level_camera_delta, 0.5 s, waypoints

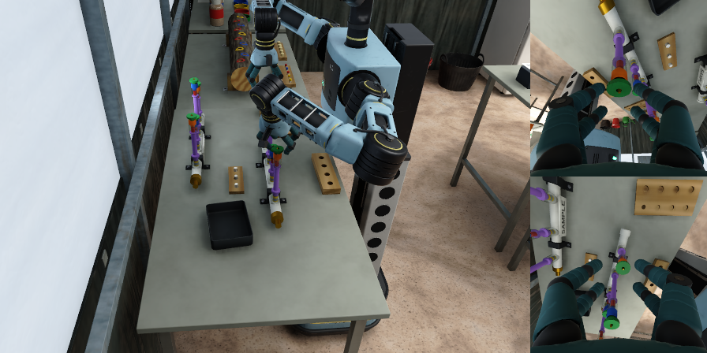R 10 624 1314, 0 100 0, 94 0 34, 42, tips 19 -29 131, 19 29 131, -19 29 131, -19 -29 131. L 58 654 1013, 18 90 40, -91 0 42, 37, tips 19 27 131, 19 -26 132, -19 -24 131, -19 26 131. Base. Camera 904, 1 61 79, 100 -2 0

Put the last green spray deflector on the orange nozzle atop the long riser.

R500500500500500500501t500500500m500500500r500500500 L496474529473500513510t500505500i500494500m500494501r500505501 B500500500
